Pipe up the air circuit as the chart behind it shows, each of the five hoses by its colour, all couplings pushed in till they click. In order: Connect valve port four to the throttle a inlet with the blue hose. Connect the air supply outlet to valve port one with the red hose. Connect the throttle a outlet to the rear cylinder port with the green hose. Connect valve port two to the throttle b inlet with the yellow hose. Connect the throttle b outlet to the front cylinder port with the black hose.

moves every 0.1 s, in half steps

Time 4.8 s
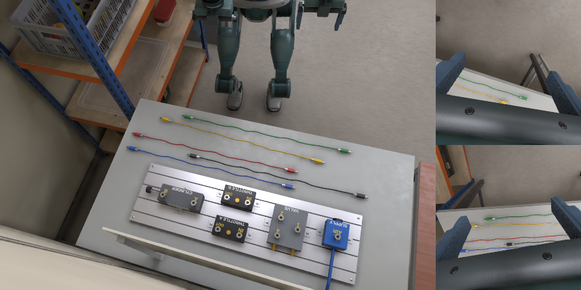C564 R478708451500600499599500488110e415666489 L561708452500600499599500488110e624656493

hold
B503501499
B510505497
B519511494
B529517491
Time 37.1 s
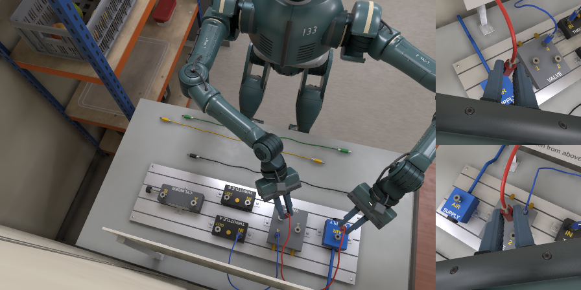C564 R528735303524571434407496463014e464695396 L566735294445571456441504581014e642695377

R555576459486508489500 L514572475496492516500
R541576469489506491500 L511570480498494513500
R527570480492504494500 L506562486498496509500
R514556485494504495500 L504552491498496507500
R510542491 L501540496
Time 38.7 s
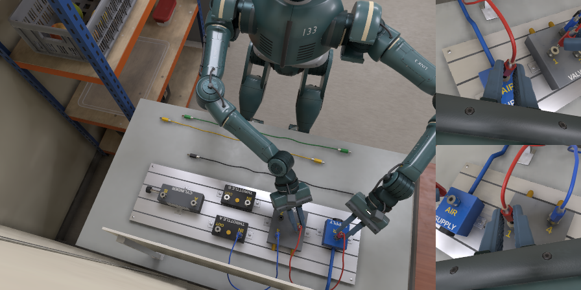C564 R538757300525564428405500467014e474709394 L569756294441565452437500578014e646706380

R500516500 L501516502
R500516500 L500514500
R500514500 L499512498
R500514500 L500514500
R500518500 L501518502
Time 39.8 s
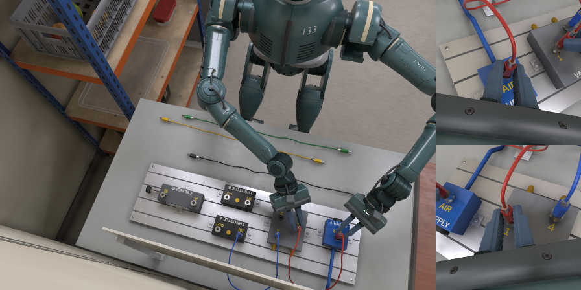C564 R538761300525563427406500467014e474712394 L569760294440563451437501578014e646708380

R499528502 L503528503
R499532502 L503532503
R499536502 L503538503
R497538503 L503540503
R497532505
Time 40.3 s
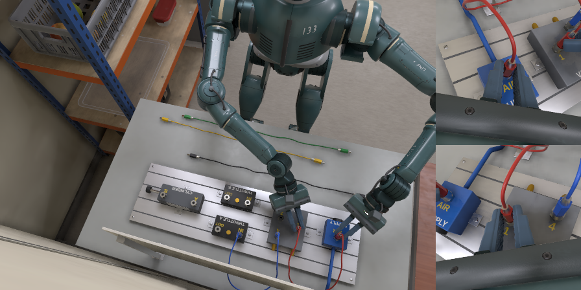C564 R538762300526562426406500467014e474713394 L570761294440562450437501578014e646709380

R497526503 L503526503
R499518502 L503518503
R498510501 L501510502
R500502500 L501502502
R499498498 L501498502
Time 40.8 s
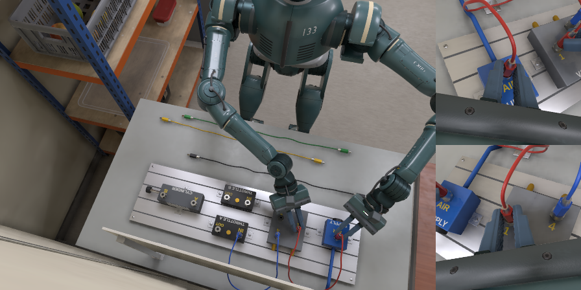C564 R538762300525564427406500467014e474713394 L569761294440564451437501578014e645709380

R500496500 L501496502
hold
hold
L501496502
hold
hold
R501498502
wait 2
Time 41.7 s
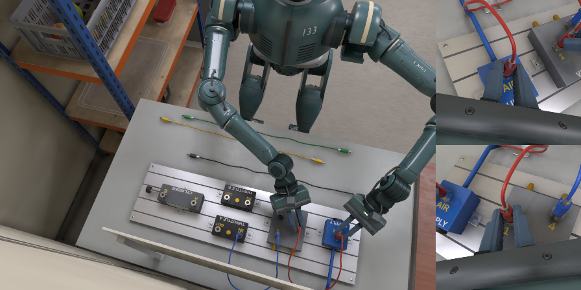C564 R538762300525565428405500467014e475712394 L569761294441565452437500578014e645708380

hold
R500498500500500500516 L501496502500500500516
hold
hold
hold
R496498507 L504496505
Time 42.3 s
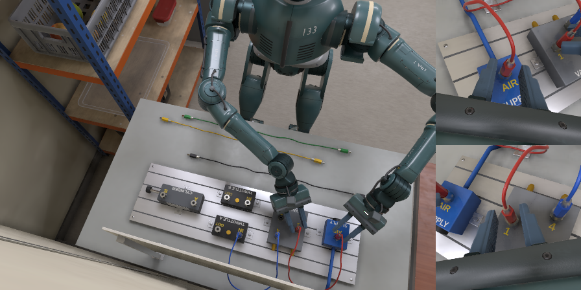C564 R538762300525565428405500467030e475712394 L570760295441565452437500578030e645708380

R488484524501498502500 L515484516501502498500
R476472545504496505500 L525472530502504493500
R463466567509494510500 L530466545502506487500
R451470581515490514500 L529470558505508480500
R442474588520488519500 L525474564505512474500
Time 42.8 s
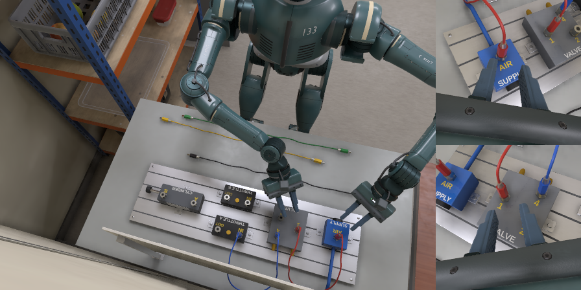C564 R530755314524570433407496463030e460705397 L576754304445571455440504580030e652704386

R436482589523486522500 L521482565506516469500
R436486589524484524500e440450530 L517488564507516467500
R436490587524484526500e452450529 L512490563509516466500
R437492583524484526500 L507492560509516466500
R436496581526484526500 L507496558509516466500
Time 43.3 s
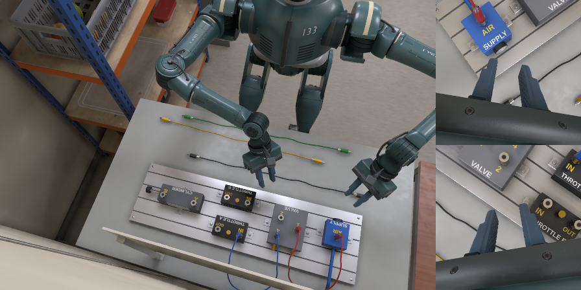C564 R514751337514586451415485449030e445693405 L580750321463587467455515588030e655699390

R436498579526484526500 L506498557507516467500
R437498577526484526500 L506498555507518467500
R437498577526484526500 L505498553506518465500
R438498574526484526500 L503500553508516464500e482480480
R438500574524484526500 L503502553509514466500e479480479
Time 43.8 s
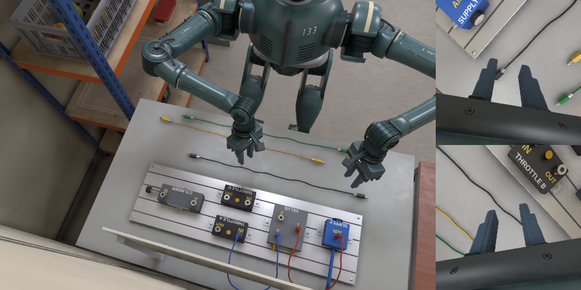C564 R497750357499596472428480434030e436686412 L581749336488596476475520595030e652696386

R436502575524482526500 L505502553507516467500e477480480
R436504575526484526500 L505504553507516467500
R436506575526484526500 L504506551507516467500
R436508575526484526500e480486525 L504510551507516467500
R436510573524484526500e482484524 L505510553507516467500
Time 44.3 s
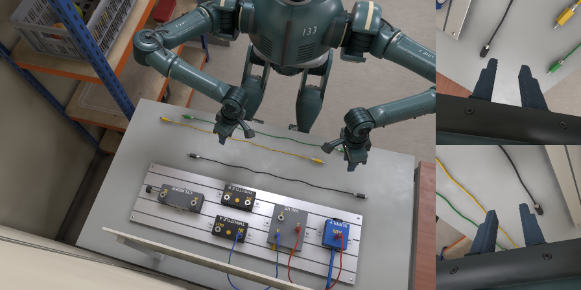C564 R481752377478597492444481420030e430683419 L582751350515597482495519598030e646692380

R438512572524484526500 L502512551507514467500
R438516572524484526500 L504518551509514466500
R436520573526484524500 L504522551509516466500
R438524572524484524500 L504526551507516467500e444494466
R438530572524486526500 L502530551507516467500e434486465
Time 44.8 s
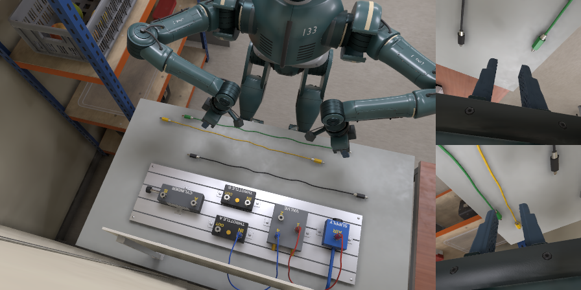C564 R464756397457590508460488409030e425682425 L583756363542589484514511598030e633690372

R440532567524486524500 L503532547506514469500e426488467
R448534559521488521500 L504534541507512473500e430490473
R458532548515490516500 L502534535506510477500e433496476
R467528537512492513500 L502530527503508482500e444506481
R478520525509494510500 L501520518503506489500
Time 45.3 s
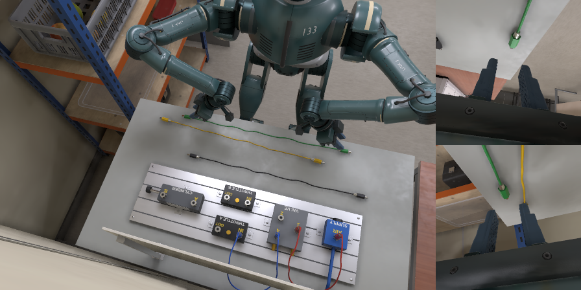C564 R451765411440579516471498404030e423687427 L584764374560578483526501596030e615688364

L500510508
R499502502
L500500500500500500500
hold
R496502501 L504504499
R486510502 L513514494
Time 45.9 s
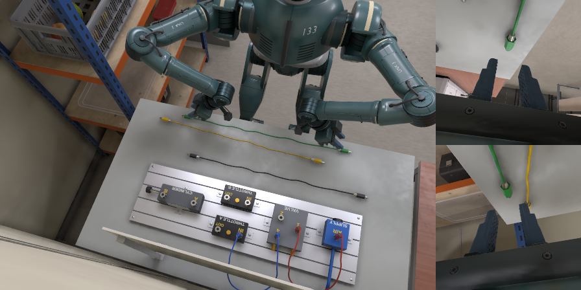C564 R449767413438577517472499404030e422688427 L584766375562577482528500596030e613690364

R476520505502498499500 L521526492500498500500
R474532505 L524536491
R479538506 L521542492
R487540504 L512542497
R492538502 L506538498
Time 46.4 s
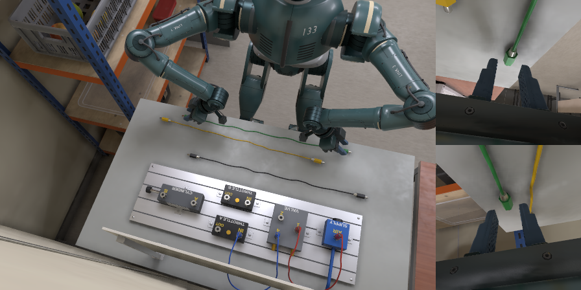C564 R444776414438577517473500404030e420692429 L589776373562576483527500596030e617695364

R498530501 L502528499
R500518500 L502518499
R500508500 L500508500
hold
hold
R500502500500500500470 L500502500500500500470
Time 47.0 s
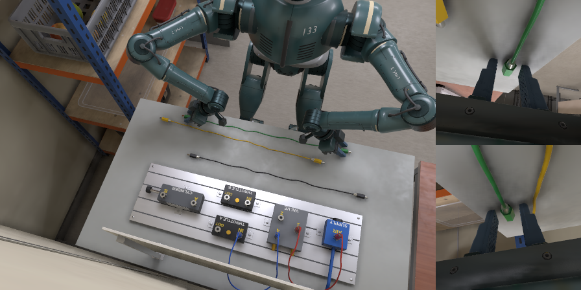C564 R444779414438577517473500404030e420695428 L589779373562576483527500596030e616697364

hold
hold
L501502502
hold
hold
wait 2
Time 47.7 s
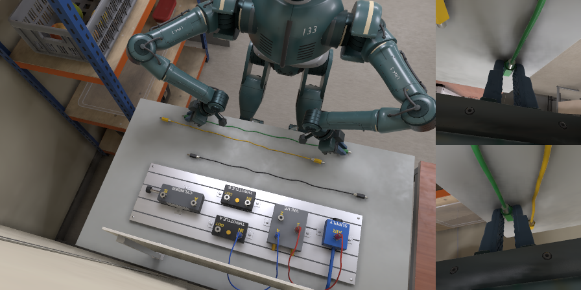C564 R444779414438577517473500404014e421695428 L589779373562576482527500596014e616697364

R500478500497502497500 L498478501501498504500
R501450498494504493500 L496452499500496508500
R504422491491508490500 L490424495498494513500
R504408484488510487500e478448561 L483408490497492518500
R504402478485510486500e481448564 L474400483495490520500
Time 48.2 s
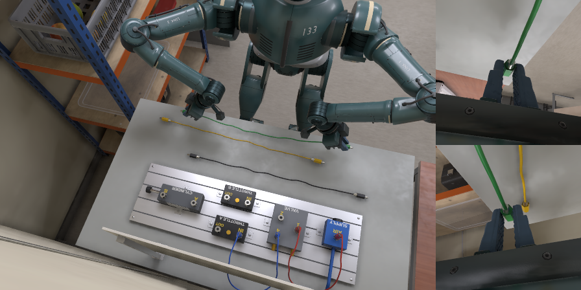C564 R444764412445582514468495405014e416686438 L587765372555582484523504597014e624689367

R504402472485510484500 L467400478494488523500e531442528
R504406463485512484500 L457404473494488523500
R506410457485512484500 L449408467497488524500
R506416450484512482500 L441416461497488524500
R507422446482512480500 L433422457495488526500
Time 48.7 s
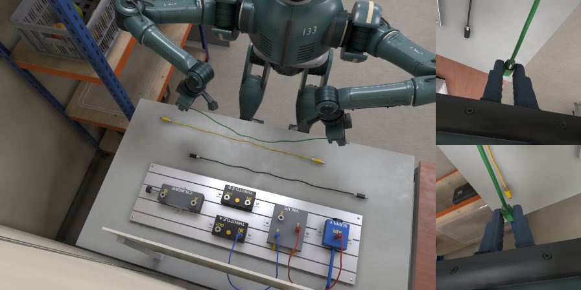C564 R446739402460591506457488410014e414678450 L575739364538592486510512599014e628677373

R507434438479514479500 L423434452494486529500
R507444431479516477500e506484500 L418444447492486531500
R508456427477516478500e507486496 L413456444492486531500
R509464424476516476500 L408464441491484534500
R509474422476516476500 L405474440491484534500e459494487
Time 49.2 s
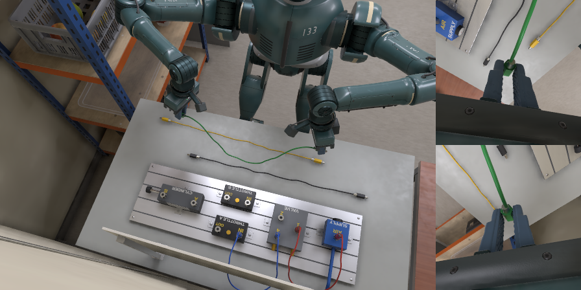C564 R448725384480598492442482421014e416675449 L553725350513598483492518598014e620673371

R509480422476516476500 L407480440493484533500e459498487
R508486421474516476500 L405486438494484535500e458506485
R508488421474516476500 L405490438492484536500
R508492421474516474500 L405494438491484534500
R508496421476516474500 L405498438491484534500
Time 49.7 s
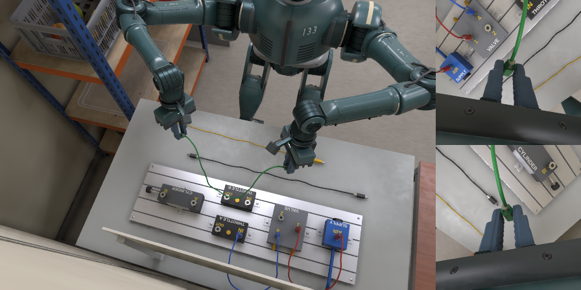C564 R450721363500596472427481435014e416676445 L528721333485596477472518594014e607674367

R508500421476516476500 L405502438492484536500
R508504421476516476500 L404506436492484536500
R506510421474516476500 L406512436492484536500
R506518421474516476500e503520480 L407520438491484534500
R507526423476516476500 L407532440491486534500
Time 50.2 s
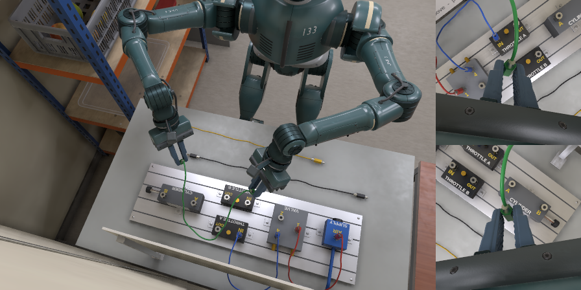C564 R452722341515585450414486450014e417681438 L503722317461586467453512587014e593682363

R506534427476516476500 L412544440491486534500
R505548432477514478500 L417558445492486531500
R505558438479514479500 L425568451493486527500
R506568448482512482500 L438580458495488524500
R504576457485510486500 L449590467495490520500
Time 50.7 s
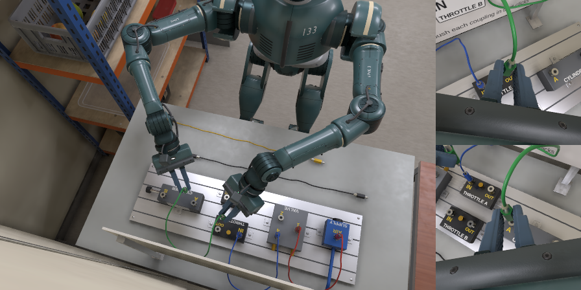C564 R453735324523571433407496464014e418691432 L482737302445571457441503580014e578697363

R504574470491506490500 L462588476496494514500
R503566480494504493500 L473580485496496509500
R501552489494504495500e505522488 L485564490496498507500
R500540494e504514493 L492550494497498505500
R501522496e504508493 L498528499
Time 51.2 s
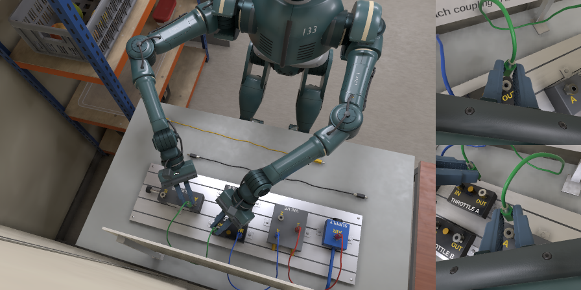C564 R453750318524565428405500468014e420699428 L475756298440564452437499578014e570709365

Re501506498
R501500502
L500500500
hold
hold
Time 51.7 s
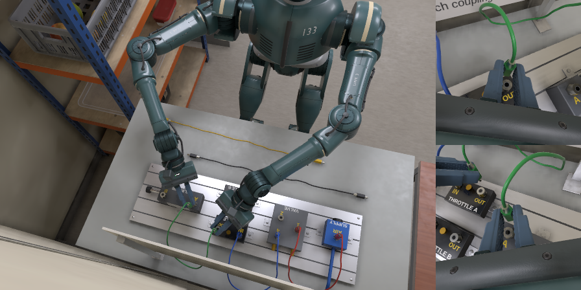C564 R453752318524565428405500468014e420700428 L475757298440565452437499578014e569710366

hold
R503502510 L502502508
R506504519 L504504513
R507506523 L506506515e515490494
R506510519 L506510513
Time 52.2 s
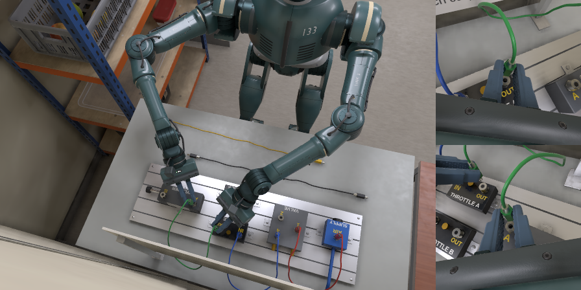C564 R454752322524565428405500468014e419699430 L476758300440564452437500578014e572709365

R503514512 L503514510
R501516504 L501516504
R500516500 L500516500
R502514499 L500514500
R502514499 L500514500
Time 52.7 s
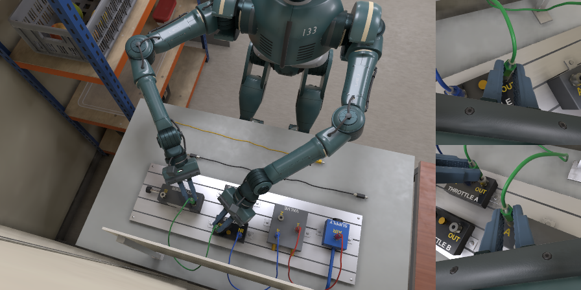C564 R455756323524565428405500468014e418701431 L476762301440565452437499578014e572710365

R500514500 L500514500
R500516500 L500516500
R501518502e501502498 L501520502
R501518502e501502498
Re502498499
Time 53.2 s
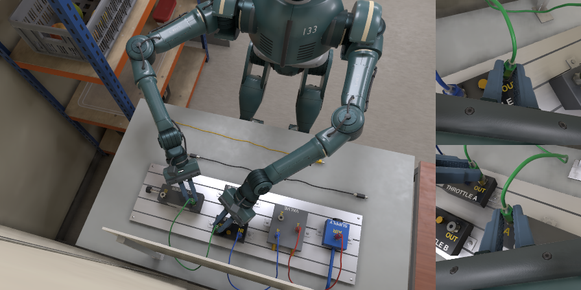C564 R455758323524564427405499468014e418701431 L476763301440563452437500578014e572711365

hold
hold
R499520502 L501520502
R499526502 L502528501
R499532502 L503534503
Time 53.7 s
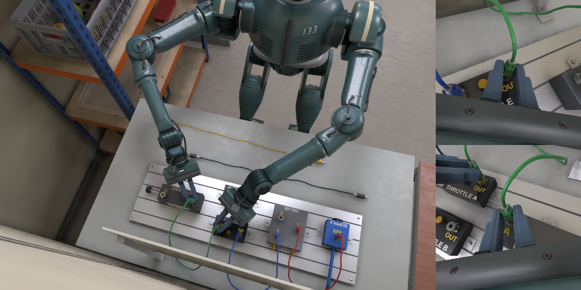C564 R455758323525563426405499468014e418701431 L477764301439563451437500578014e572712365

R499536504 L503538503
R499538504506500500500 L503540503
R497538505 L503536503
R499524504 L503526503
R499516502 L502518501
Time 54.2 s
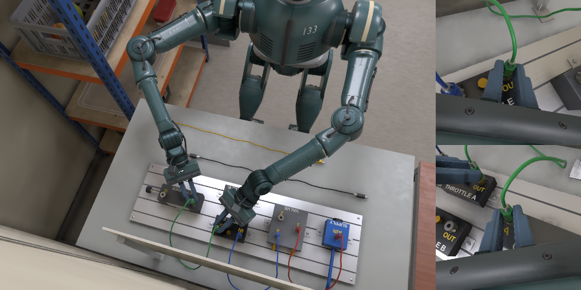C564 R455759323525562426405499468014e418702431 L476765301439562451437500578014e572713365

R501508502 L501510502
R500500500 L500502500
R500498500 L500498500
R500496500
L500496500
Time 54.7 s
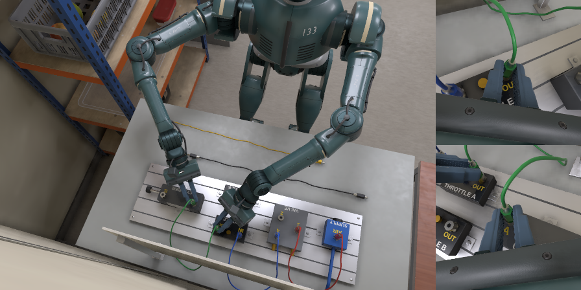C564 R455759323525564428405500468014e419702430 L476765301440564452437500578014e572712365

hold
hold
R500494500500500500516 L501496502500500500516
hold
hold
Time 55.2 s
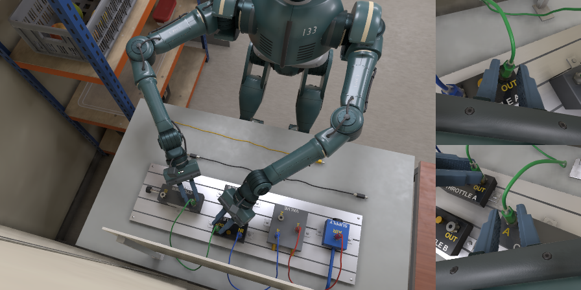C564 R455758323525565428405500468028e419701430 L476764301440564452437499578029e572712365

hold
R497496511 L508496506
R491484528502498501500 L524482518501502498500
R485472548506496507500 L542470531502504491500
R480464566512492513500 L560464547503508482500
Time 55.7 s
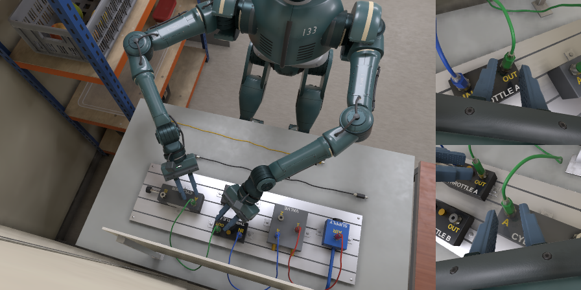C564 R453755328524567429406499467030e416699435 L481761305441566454438501579030e579708363

R477468578518488518500 L569466557505512474500
R477476580521484521500 L571472558506514469500e555442494
R478486575524484524500e488472539 L566482556507516467500
R479492571524484524500e494470529 L563486552509516466500
R482494566524484524500e496478522 L560488549509516466500
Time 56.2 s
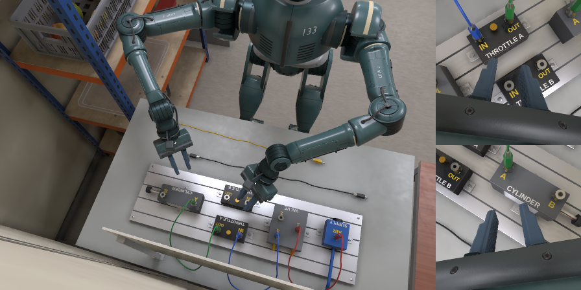C564 R447749348517582445412488454030e412692447 L499754320456582464450511586030e593694361

R481498564526484524500 L559492545506516465500
R484498559526484524500 L557494544506518465500
R483500557524484526500 L555496544509518466500
R483500557524484526500 L554496543509516466500
R483500557524484524500 L554496543506516465500
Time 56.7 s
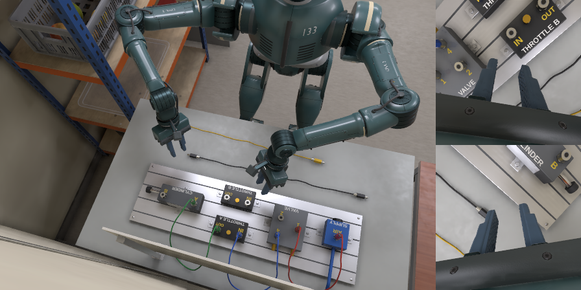C564 R443748365503594467424481438030e411688451 L514752331479594474468518593030e597686362

R483502555524484524500 L554496543506516465500
R482502553524484524500 L554498541509516466500
R482504553524484524500 L553500539509516466500
R482506553524484524500 L553502539506516465500
R483508555524484524500e504484499 L552504541506516465500
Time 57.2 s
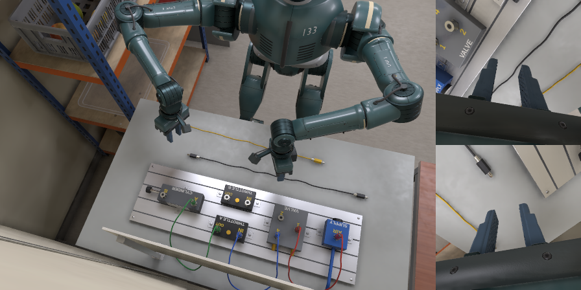C564 R438749379485598487438480424030e411686452 L528751342506598481489519597030e597681364

R483510555524484524500 L551506539507514467500
R482512553524484524500 L553510539507514467500
R482516553524486524500 L553512539507516467500
R482520553524486524500 L553516539507516467500
R482522553524484524500 L553518539507516467500
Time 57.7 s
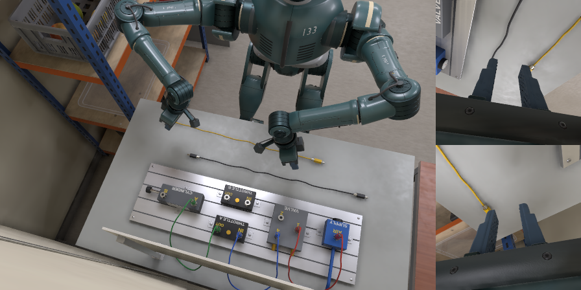C564 R433753394464593504454486412030e412684451 L542754353533593484508514599030e595679364

R482526551524484524500 L550524537507516467500e477500500
R482532551524484524500 L550530537507514467500e475504499
R485536548521486523500 L547532534506514469500
R488536543518488520500 L542534531505512474500
R489532534515490514500 L534532525504510478500
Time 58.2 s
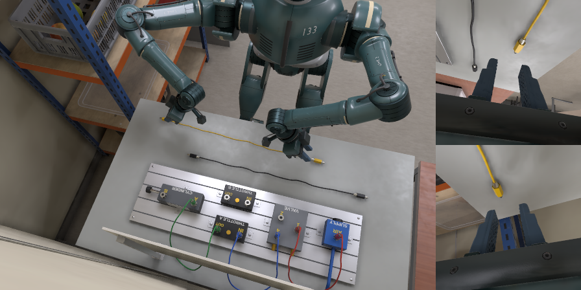C564 R429761407444581515469496405030e412686448 L555762363556581483524504597030e589681364

R491526526512492511500 L524528518504508484500
R494518516509496508500 L514518511504504491500
R498508507 L508508506501502496500
hold
L500500500
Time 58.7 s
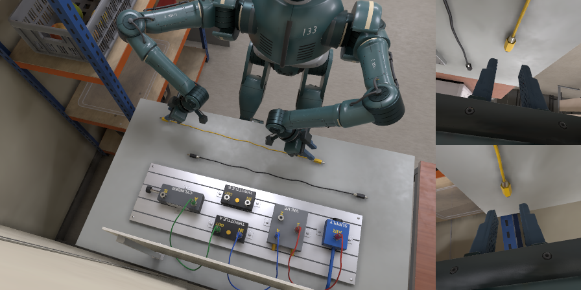C564 R427765411438577518472500404030e413688445 L559766366562577482528500596030e587684363

hold
hold
hold
L499500498
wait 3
R488510503500502500500 L512510497500502500500
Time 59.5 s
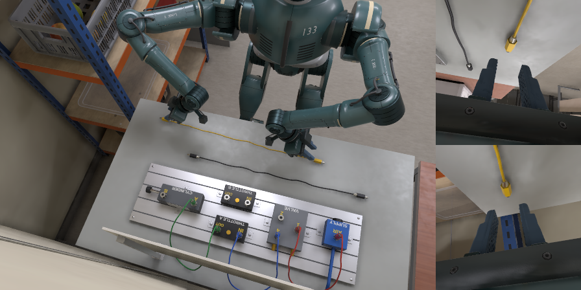C564 R428765410438577518472500404030e413688445 L559766365562577482528500596030e587684363

R476522505498506501500e489526520 L523520493500504500500
R473532508499506502500e489532518 L527532494500506500500
R477540507501504502500e491530511 L524540495
R485542504500502500500e495534506 L517542495
R490540503 L509540495
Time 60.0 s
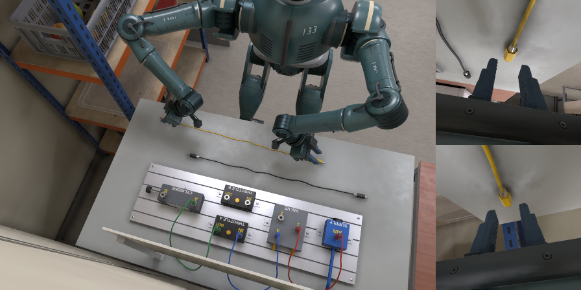C564 R422774412439576520468500405030e411696448 L564774364561577480531500595030e590688362

R496532501 L504532499
R500522500e501516496 L500522500
R500512500e499516502 L500512500
Re499504502
L500502500
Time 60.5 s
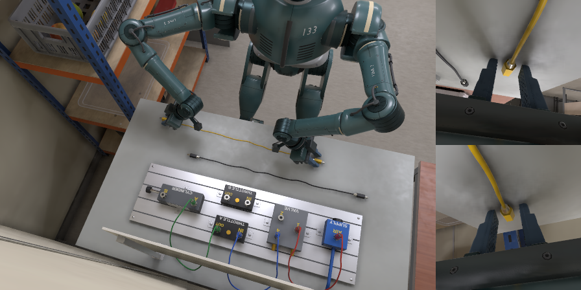C564 R421779412439576520468499405030e411699448 L565779363561577480531500595030e589691362

R500502500500500500470 L500502500500500500470
hold
hold
hold
hold
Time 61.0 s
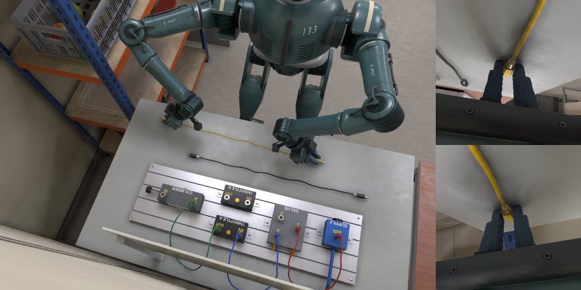C564 R421779412439576520468499405014e411699448 L565779363561576480531500595014e589691362

hold
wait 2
R499480498497502497500 L499480498501498504500
R501454498494504493500 L498454499500496508500
R508424491491506490500 L494424495498494513500
R513408488488508487500 L494408493497492518500
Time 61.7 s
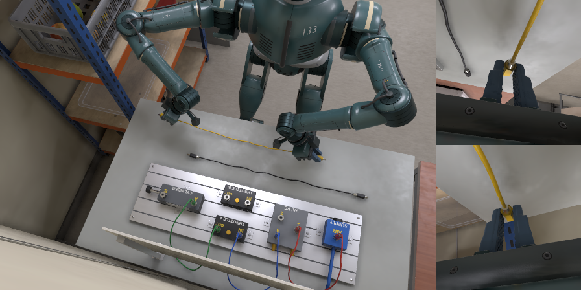C564 R422767411444581518465496406014e410696454 L564768363556581481528503596014e594685363

R519402478485510486500 L490402488495490520500
R523402472485510484500 L489402482496488522500
R529404464485510484500 L485404477496488522500e552448527
R534408459482512482500e507464494 L482406474497488524500e546454528
R542412452482514482500 L477412471495486526500
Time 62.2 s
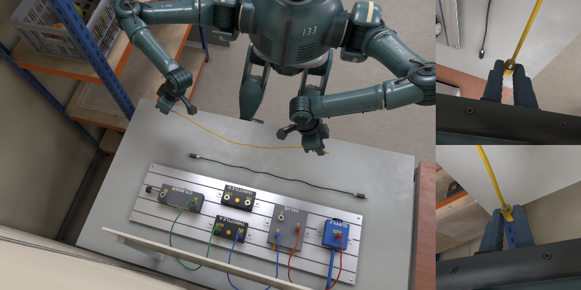C564 R430742402459591509455488412014e410689459 L560742357539591483515512598014e609671369

R546418445482512480500 L475420466495486526500
R552432437479514479500 L474432460494486529500
R557444431477514478500 L471442458494484531500
R560456428476514476500 L471456456495484533500
R560466428476516476500 L470466455493484533500
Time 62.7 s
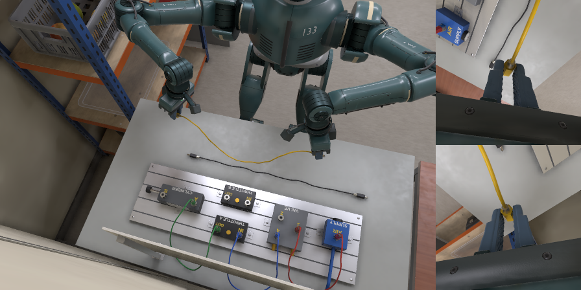C564 R443726387476597496443483420014e413681450 L553727348517597482499518598014e617667372

R560476428476516476500e517482466 L468474453493484533500
R562482426476514476500 L468480453493484533500
R562484426474514476500 L468486453493484533500
R562488426474514476500 L470490455493484533500e515510500
R561492424476514476500 L470492455495484533500
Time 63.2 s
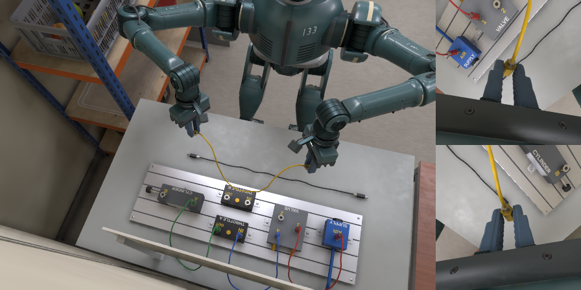C564 R462721365498597474427481434014e418678440 L544721334488596476476520595014e621670372

R561496424476516476500 L468492453494484535500
R559502424474516476500 L467498451493484533500
R560504426474514476500 L470502453493484533500
R560510426476514476500 L470508453493484533500
R561516424476516476500e520514463 L471516452493484533500
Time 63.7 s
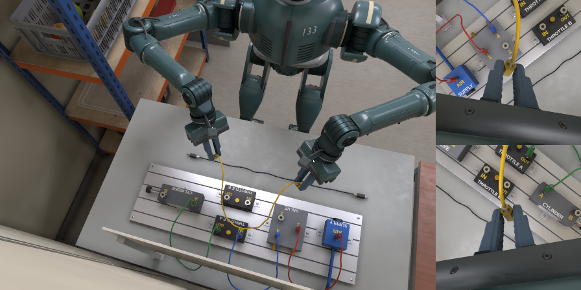C564 R478722345514588454415487449014e423681429 L536722321464587467456515589014e624676371

R559528424474516476500e522516462 L470528453495484533500
R558538427474514476500 L470536455495484533500
R555556432477514478500 L473552456493486533500
R552568437477512480500 L476566459494486531500
R544580445480510483500 L480578466495488526500e497542490
